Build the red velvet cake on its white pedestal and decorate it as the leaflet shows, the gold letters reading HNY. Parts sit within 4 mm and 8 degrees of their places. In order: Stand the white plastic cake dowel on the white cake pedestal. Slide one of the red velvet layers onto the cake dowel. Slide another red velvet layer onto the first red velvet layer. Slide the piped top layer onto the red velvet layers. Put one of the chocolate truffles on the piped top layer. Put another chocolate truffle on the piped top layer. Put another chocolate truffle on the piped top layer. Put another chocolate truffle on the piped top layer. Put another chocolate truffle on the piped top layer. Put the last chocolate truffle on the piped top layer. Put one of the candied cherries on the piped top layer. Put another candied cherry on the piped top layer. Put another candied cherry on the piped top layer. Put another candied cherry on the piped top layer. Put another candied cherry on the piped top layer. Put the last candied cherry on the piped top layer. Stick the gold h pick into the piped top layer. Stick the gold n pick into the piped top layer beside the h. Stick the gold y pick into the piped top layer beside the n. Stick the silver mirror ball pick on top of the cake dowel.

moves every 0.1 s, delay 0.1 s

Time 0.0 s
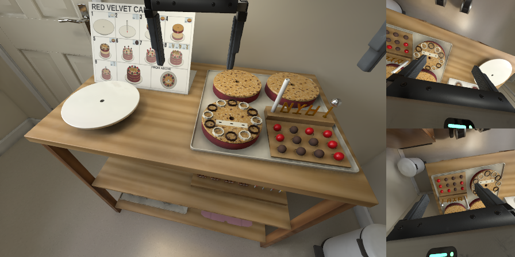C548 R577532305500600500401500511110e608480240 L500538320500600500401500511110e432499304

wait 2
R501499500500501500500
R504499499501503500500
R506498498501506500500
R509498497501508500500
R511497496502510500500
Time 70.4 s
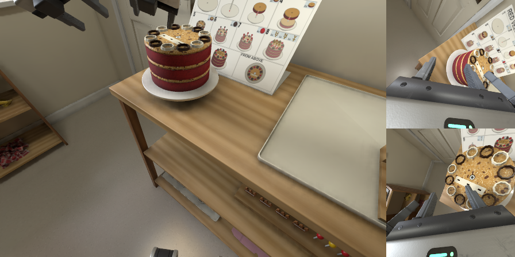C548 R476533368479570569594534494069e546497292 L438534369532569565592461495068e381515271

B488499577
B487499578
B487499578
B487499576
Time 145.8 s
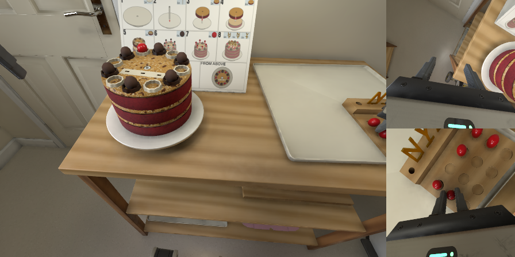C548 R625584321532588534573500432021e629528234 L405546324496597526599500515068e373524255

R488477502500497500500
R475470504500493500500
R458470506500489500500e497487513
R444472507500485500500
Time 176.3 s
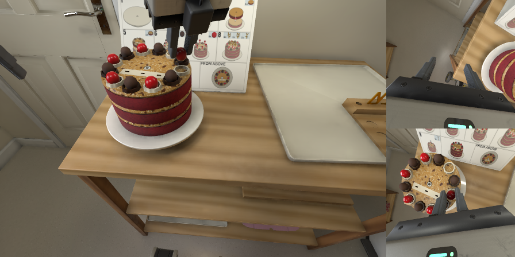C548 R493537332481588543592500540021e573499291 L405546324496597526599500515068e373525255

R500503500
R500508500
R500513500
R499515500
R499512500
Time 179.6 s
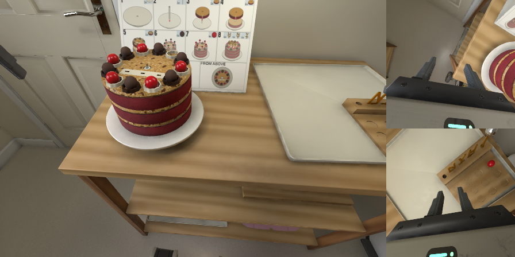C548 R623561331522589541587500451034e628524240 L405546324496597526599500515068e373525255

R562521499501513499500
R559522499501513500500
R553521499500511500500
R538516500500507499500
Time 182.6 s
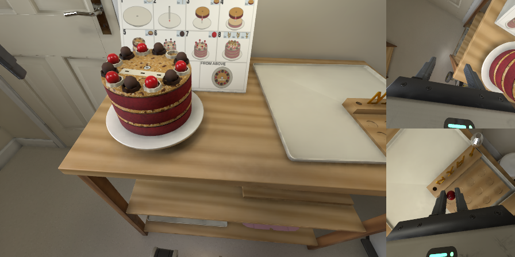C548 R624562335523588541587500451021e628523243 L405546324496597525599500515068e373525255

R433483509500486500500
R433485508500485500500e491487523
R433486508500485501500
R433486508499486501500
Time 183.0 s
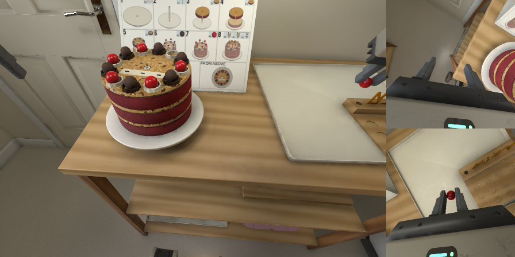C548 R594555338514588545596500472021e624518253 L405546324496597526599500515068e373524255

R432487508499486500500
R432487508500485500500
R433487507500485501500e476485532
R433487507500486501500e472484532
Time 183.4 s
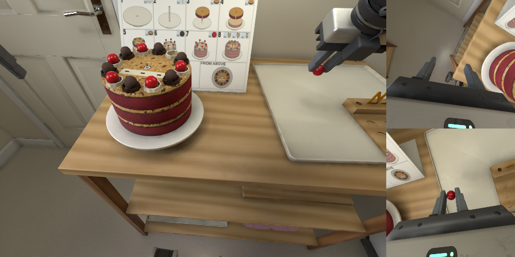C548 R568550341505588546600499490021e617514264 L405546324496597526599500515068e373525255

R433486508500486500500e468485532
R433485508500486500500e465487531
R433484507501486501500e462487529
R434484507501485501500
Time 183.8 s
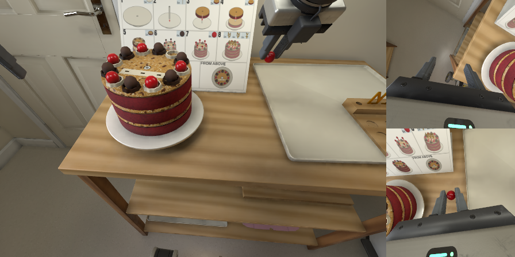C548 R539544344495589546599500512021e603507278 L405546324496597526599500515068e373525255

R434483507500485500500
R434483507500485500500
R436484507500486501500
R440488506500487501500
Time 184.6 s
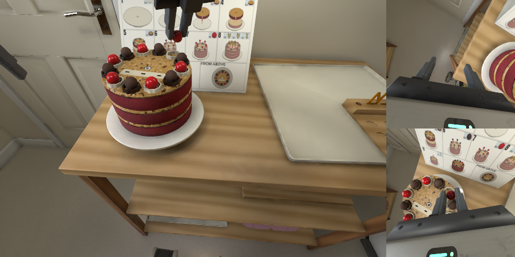C548 R488536349478588541588500547021e563503294 L405547324496597526599500515068e373525254

R496504500500499500500
R499501500
hold
hold
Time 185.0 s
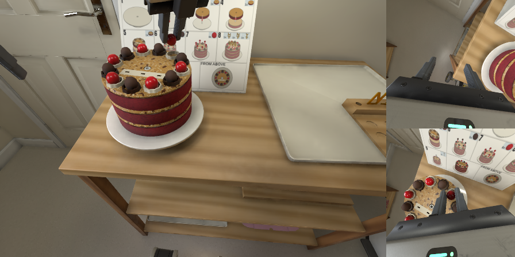C548 R487537350478588541588500548021e562504295 L405547324496597526599500515068e373525255

R501504500
R500508500
R500513500
R500515500
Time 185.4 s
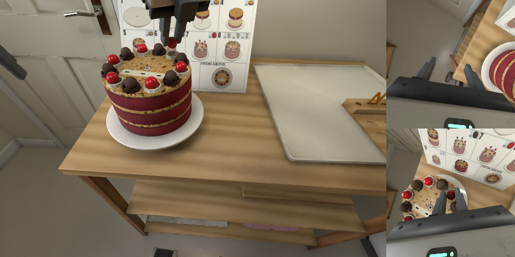C548 R487540350477588541588500548021e562504295 L405547324496597526599500515068e372525255

R501512500
R500507500500500500509
R500504500
hold
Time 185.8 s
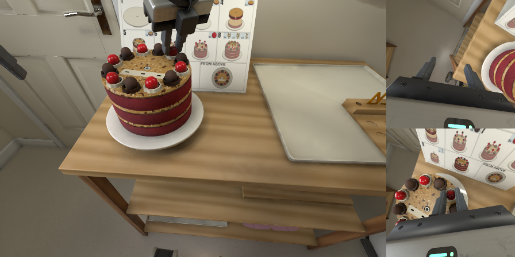C548 R487544350477588541588500548030e563507296 L405547324496597526599500515068e373525255

R500501500
R500500500
R500495500
R500488500
R500477500
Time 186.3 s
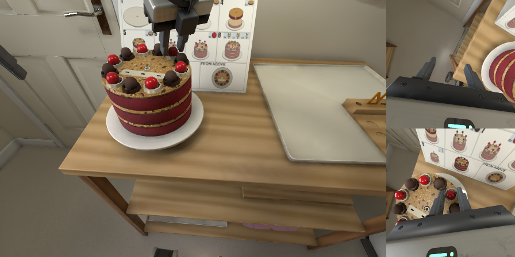C548 R487544350477588541588500548030e563507296 L405547324496597526599500515068e373525254

R500471500
R499473500
R500480500
R500490500
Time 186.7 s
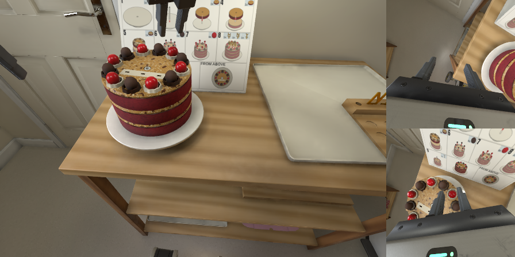C548 R487533350477588541588500548030e561502294 L405547324496597526599500515068e373525255

R500497500
hold
hold
B500500501
B500500510
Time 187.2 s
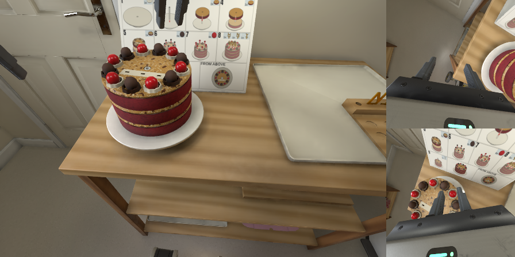C548 R487530350477588541588500548030e560501294 L405547324496597526599500515068e372525255

B500500526
R499500500 L499500499 B500500543
R498500500 L498500499 B500500556
R498500500500499500500 L499500499500499500500 B500500562
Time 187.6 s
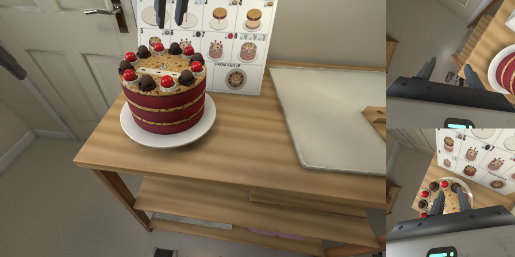C548 R487530350477588541588500548030e560501294 L404547324496597525599500515068e372525254

B500500561
L500500500 B500500554
B500500542
R501500500 B500500525
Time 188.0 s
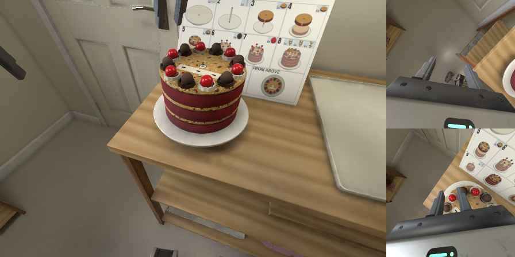C548 R487530350477588541587500549030e561501293 L404547324496597526599500516068e373525256

R502500500 L501500501
R502500500500501500500 L502500501500501500500
hold
L500500500
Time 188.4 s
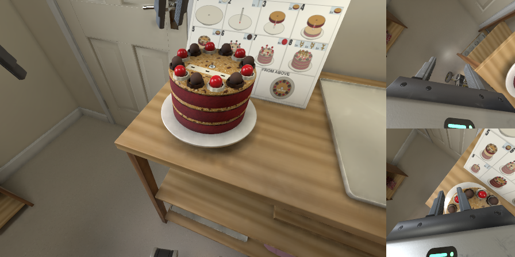C548 R487530350478588541588500548030e560501294 L405547324496597526599500515068e372525254

R500500500
hold
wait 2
R510501497500503500500
R523502494499507500500
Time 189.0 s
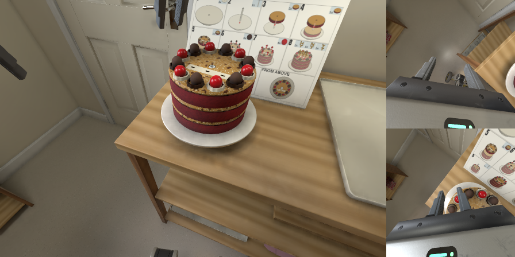C548 R489530349478589541588500547030e562501293 L405547324496597526599500515068e373525254

R541503490498512499500
R556504486498518499500
R565505484497523499500
R569505482496526499500
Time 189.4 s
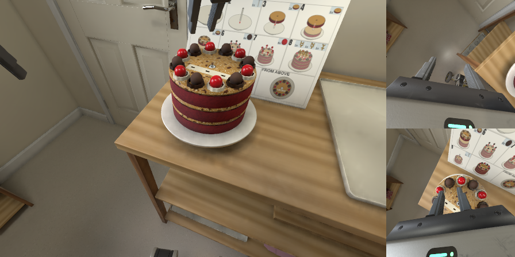C548 R511532344490590543597500523030e579500289 L404547324496597526599500515068e372525254

R569505481496526499500
R569504481496525500500
R570504481496524500500
R570504481496524500486e539504470
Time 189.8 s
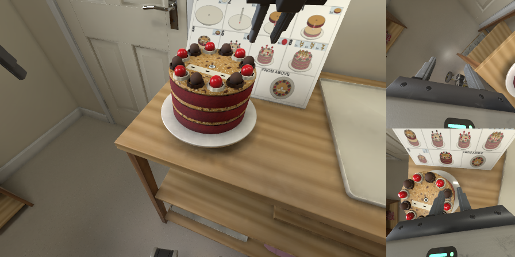C548 R541534336505592539599501485030e599501278 L404547324496597526599500515068e372525254

R569504481496524500500e536505468
R568504480496524500500
R568505480497524501500
R569505480497524501500
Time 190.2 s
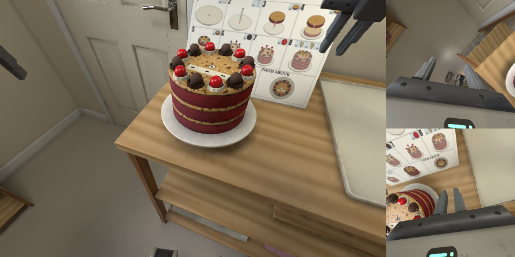C548 R571536327517594531587501451016e614505264 L405547324496597526599500515068e373525254

R568506480497524501500
R567507481497524502500
R567508481497525502500
R567510480497524502500e514513470
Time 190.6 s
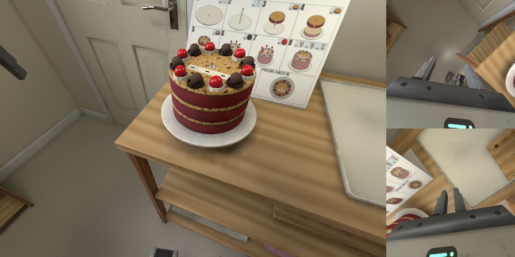C548 R601539319523595520563501423016e623512250 L404547324496597526599500515068e372525254

R566511480498524502500e511512473
R565512481499524502500e509513476
R564515481499523502500
R564517481499523502500
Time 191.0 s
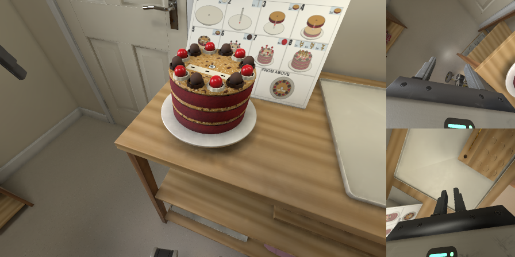C548 R630545310524597509532501405016e628518239 L405547324496597526599500515068e372525254

R563519482499523502500
R562522482499522502500
R561524482500523502500
R560526483500524502500
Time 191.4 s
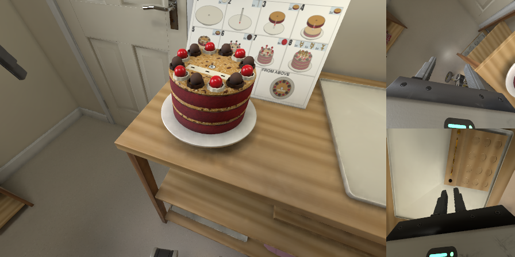C548 R657554302521598500497500400016e629522235 L405547324496597526599500515068e372525254

R557528485500522502500
R551528487501518502500
R539522490501512501500
R525514494501507499500
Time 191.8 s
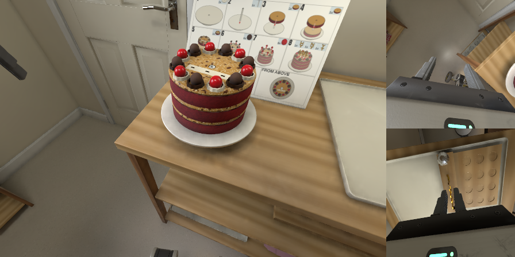C548 R679566295516599494470499405016e628523241 L404547324496597526599500515068e372525254

R512506499500503499500
R503501501500501499500
R500500502
hold
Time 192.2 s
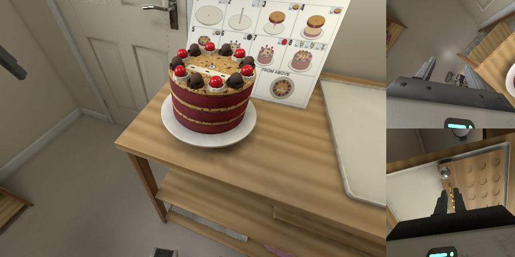C548 R682567294516598494467500406016e628523243 L404547324496597526599500515068e373525254

hold
R500503501
R500506502500499500500
R500511502
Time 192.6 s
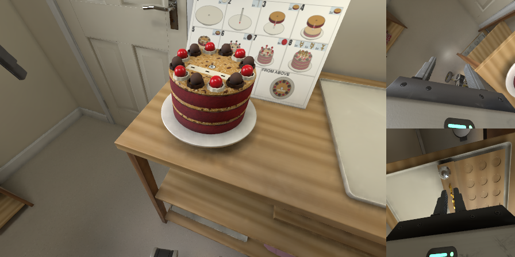C548 R682569295517598494467500406016e628524243 L405547324496597526599500515068e373525254

R501515501
R501517500
R500517500
R500513501e499499499
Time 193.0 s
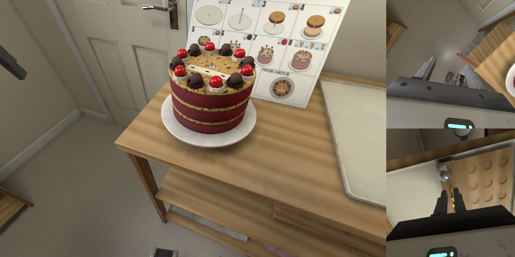C548 R682575295517598494468500405016e628525243 L405547324496597526599500515068e372525254

R500508501500500500484e499498499
hold
hold
R500500500
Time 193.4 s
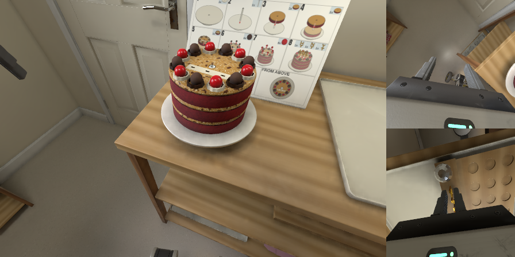C548 R682578295517598494467500405016e628525242 L405547324496597526599500515068e372525254

hold
hold
hold
hold
hold
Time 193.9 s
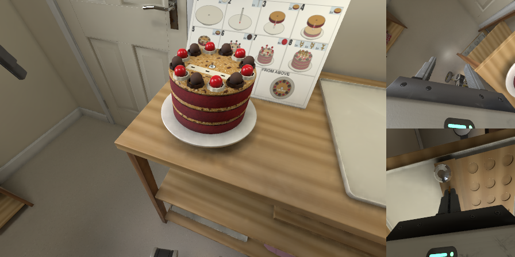C548 R682578295517598494467500405002e628525242 L405547324496597526599500515068e373525254

hold
hold
R500496500
R500491500
R500483500
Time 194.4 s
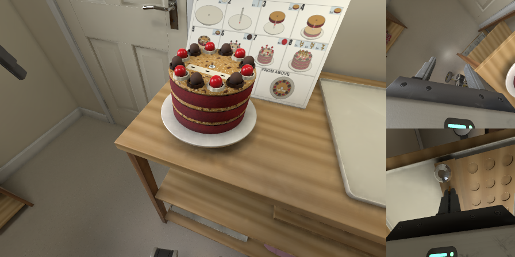C548 R682576295517598494468500405002e628525242 L404547324496597526599500515068e372525254

R500477500
R500473500
R499472500500500500500
R495473502
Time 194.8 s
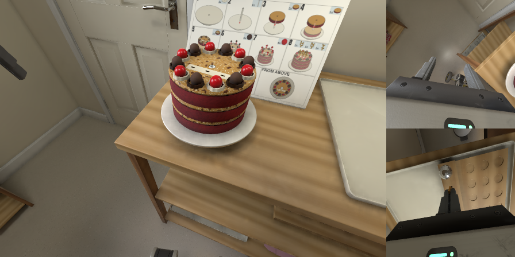C548 R682566295517598494468500405002e627521244 L404547324496597526599500515068e373525254

R489475506
R479479512
R469483516500501500500
R457488520
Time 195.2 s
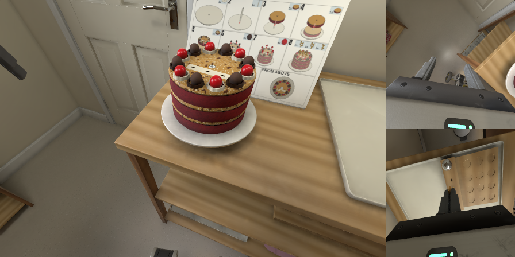C548 R677557298517598495468500405002e627519244 L404547324496597526599500515068e372525254

R448492523500502501500
R442495524
R442497522500502501500
R463499513
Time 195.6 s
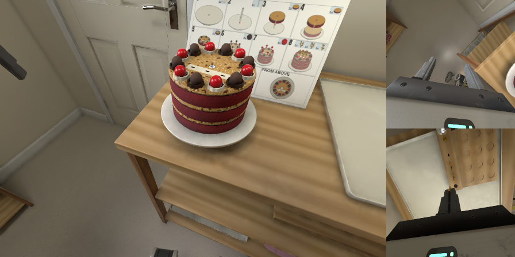C548 R655552308517598494466501406002e627519245 L405547324496597526599500515068e373525254

R487500505
hold
hold
R473499508500501500500e498495505
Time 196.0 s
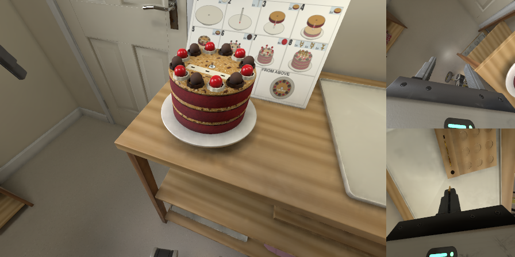C548 R646552311516598494464500407002e626518246 L404547324496597526599500515068e372525254

R446497516e495492512
R435494518500501500500e492490519
R435493516500502501500
R435491514500502501500e487485523
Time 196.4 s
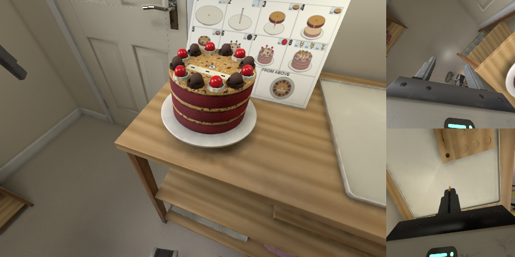C548 R628551317517598494463501407002e624516250 L405547324496597526599500515068e373525254

R434489513499502500500e482475523
R434487512500502500500e477468523
R436485511500502501500e473465522
R437482509500502501500e469466522
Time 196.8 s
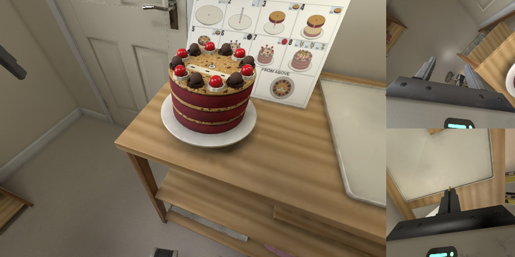C548 R599546322517598493460501408002e616505260 L405547324496597526599500515068e373525254

R436480509500502501500e465469522
R436480508500502501500e460469520
R437480507500502500500e457472519
R437480507e452474517
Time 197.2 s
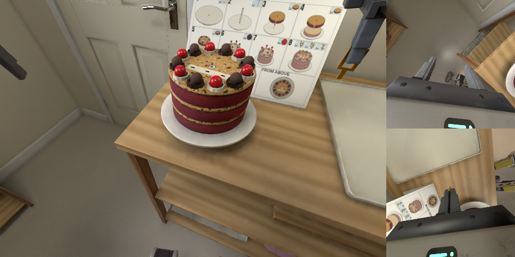C548 R567537326516598492457500410002e596488272 L405547324496597526599500515068e373525254

R437481507500502501500e449478515
R436482507e445481513
R436485507500502500500e443487513
R436491508501502500500e444497514
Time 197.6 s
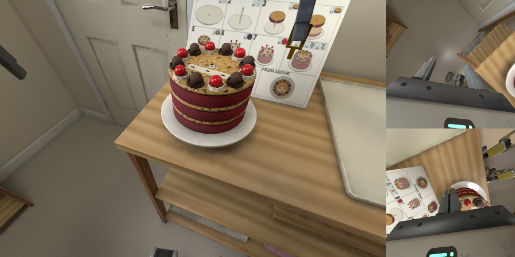C548 R539528329516598492455500411002e571480278 L405547324496597526599500515068e373525254

R436497509
R441504508500501501500
R447511507500502501500
R459517507
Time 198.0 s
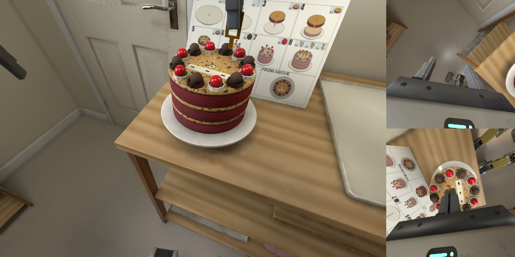C548 R515527333516598492453500412002e553483283 L405547324496597526599500515068e373525254

R470519506
R483515504
R491510502
hold
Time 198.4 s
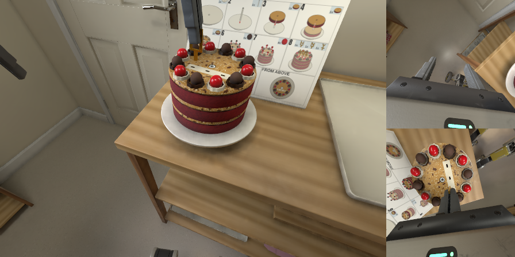C548 R501534335515598491452500412002e540490286 L405547324496597526599500515068e373525254

R499502500
R500500500
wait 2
R500501500
hold
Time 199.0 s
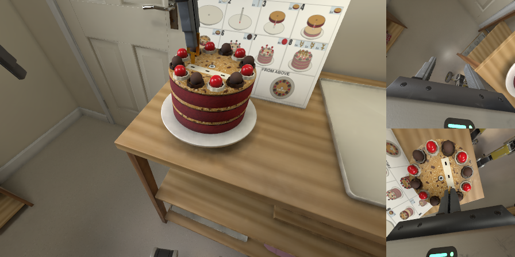C548 R500536335515599492452500413002e540490286 L405547324496597526599500515068e373525254

R500502500500501499500
R500503500
R500504500
R500504500
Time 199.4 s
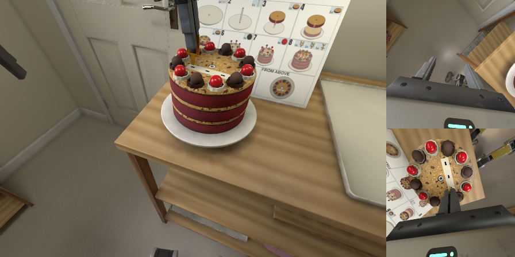C548 R500537335516598492451500413002e540491287 L405547324496597526599500515068e373525254

R500504500
R500503500
R501502500
hold
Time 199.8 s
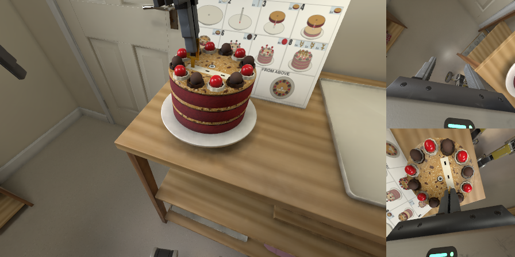C548 R500538335516598492451500413002e540491287 L405547324496597526599500515068e373525254

hold
R500500500
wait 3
R500501500
R500503500
R500505500
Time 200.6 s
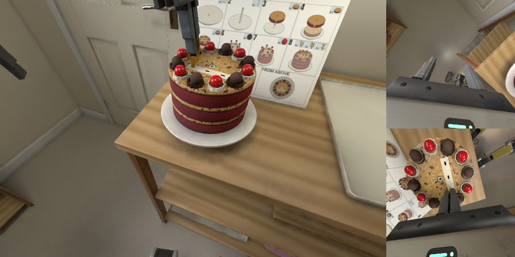C548 R500539335516598492451500413002e540491287 L405547324496597526599500515068e373525254

R500505500
R500506500
R500506500
R500505500
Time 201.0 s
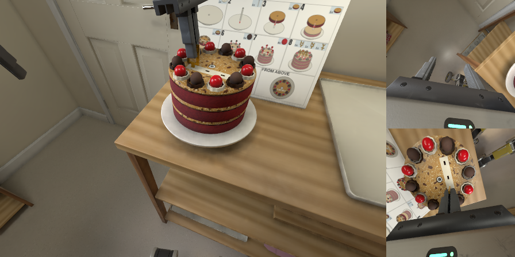C548 R500541335516598492451500413002e541491287 L405547324496597526599500515068e373525254

R500504500
R500504500
hold
hold
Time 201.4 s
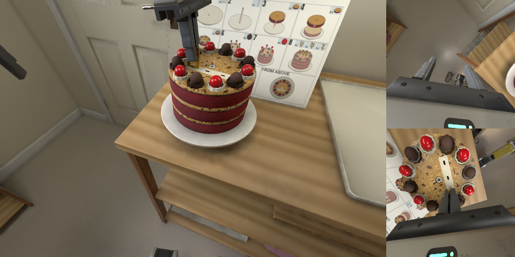C548 R500543335515598492451500413002e542492288 L405547324496597526599500515068e373525255

hold
R500501500500500500511
hold
hold
hold
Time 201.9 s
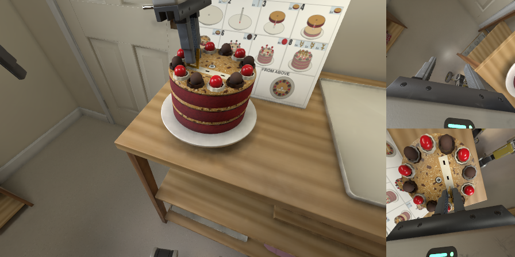C548 R500543335515598492451500413013e542492288 L405547324496597526599500515068e373525254

R500497500
R500491500
R501483500
R502475499
R509473498
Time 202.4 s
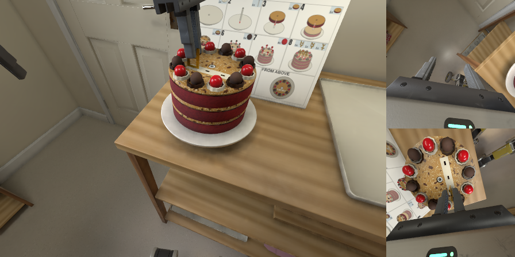C548 R500538335516598492451500413013e540490286 L405547324496597526599500515068e373525254

R519477496500499500500
R532486494
R544497491500499500500
R555505489500498500500
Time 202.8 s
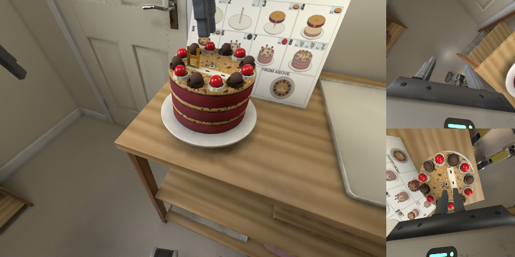C548 R511529333516598492452501412013e554483283 L405547324496597526599500515068e373525254

R561511488500498500500
R563514487499498500500e557494482
R563515486499498500500
R564515486500498500500
